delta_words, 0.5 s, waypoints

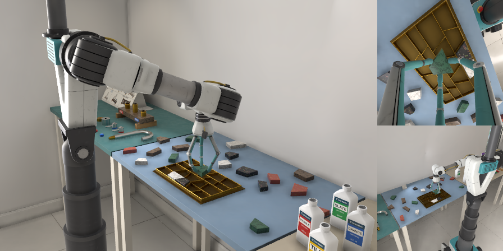R 58 683 1520, 0 100 0, -89 0 46, 45, tips 0 -28 199, 26 15 199, -24 14 199. Base. Camera 752, 0 31 95, 100 0 0

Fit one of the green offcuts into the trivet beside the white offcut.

R left 78 down 14 away 66 ccw 6 close 15t500513497i484489495m516488494
